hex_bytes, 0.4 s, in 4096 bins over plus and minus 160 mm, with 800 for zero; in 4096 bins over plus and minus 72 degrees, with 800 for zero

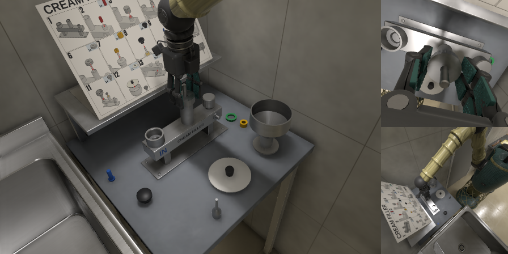R -47 470 623, -1 100 0, 74 1 67, 51. Camera 666, -5 69 72, 100 7 0

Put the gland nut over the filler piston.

80C8058658008008009D7
